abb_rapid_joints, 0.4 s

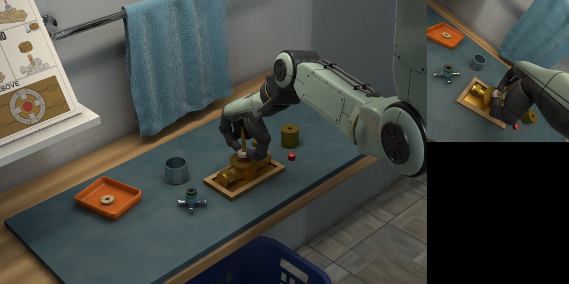R joints 37 -11 99 14 -52 -22, 446 -203 73, 2 -1 -100, 94 -33 2, 9, tips 23 35 129, 24 74 131, 8 54 76, -13 51 68. Torso joints 786. Camera -98 792 814, 45 -72 -53, -87 -50 -6
MoveAbsJ [36.8,-11.0,99.2,13.7,-52.1,-22.4], vmax, fine, tool0;
g_MoveTo 9.5;
Set_thumb [22.6,35.3,129.1];
Set_index [23.7,74.1,130.6];
Set_middle [8.4,53.7,75.7];
Set_ring [-13.4,51.5,67.6];
Set_torso [786.2];

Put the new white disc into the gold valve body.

MoveAbsJ [36.8,-11.0,98.3,13.8,-51.2,-22.6], vmax, fine, tool0;
g_MoveTo 10.8;
Set_thumb [22.7,34.3,129.1];
Set_index [23.8,75.1,130.6];
Set_middle [8.4,53.2,76.4];
Set_ring [-13.4,50.6,68.1];
